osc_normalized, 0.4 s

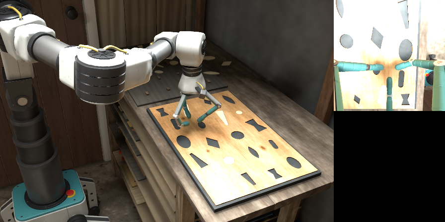R 500 -395 34, 3 -2 -100, -81 58 -4, 34, tips 0 -23 167, 20 12 168, -20 12 168. Base. Camera 32 -1200 716, 35 75 -56, 91 -42 0

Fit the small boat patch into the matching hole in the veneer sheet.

[-0.086, 0.716, 0.000, 0.002, 0.004, -0.064, 0.61, 0.000, 0.000, 0.000, 0.000, 0.000, 0.000, 0.000, 0.000, 0.000, 0.000, 0.000, 0.000]
